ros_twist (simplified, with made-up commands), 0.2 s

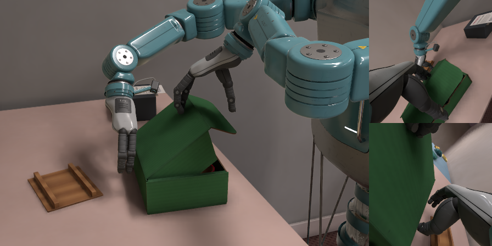R 629 -59 56, 11 9 -99, 8 99 9, 56, tips 15 11 124, 21 82 125, 4 82 125. L 448 -52 168, 0 0 -100, -96 26 0, 95, tips 15 8 124, 21 -101 126, 4 -102 125. Base. Camera 733 835 525, -24 -89 -39, -97 26 0

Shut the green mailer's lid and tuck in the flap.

right_twist: {linear: {x: 0.000, y: 0.000, z: 0.000}, angular: {x: 0.00, y: 0.00, z: 0.00}}
right_gripper: {position: 0.056}
right_thumb: {thumb_x: 0.000, thumb_y: 0.000, thumb_z: 0.000}
right_index: {index_x: 0.000, index_y: 0.000, index_z: 0.000}
right_middle: {middle_x: 0.000, middle_y: 0.000, middle_z: 0.000}
left_twist: {linear: {x: 0.011, y: 0.001, z: -0.002}, angular: {x: 0.00, y: 0.00, z: 0.00}}
left_gripper: {position: 0.082}
left_thumb: {thumb_x: 0.000, thumb_y: -0.038, thumb_z: 0.003}
left_index: {index_x: 0.000, index_y: -0.012, index_z: -0.006}
left_middle: {middle_x: 0.000, middle_y: 0.059, middle_z: 0.000}
cmd_vel: {linear: {x: 0.000, y: 0.000}, angular: {z: 0.00}}
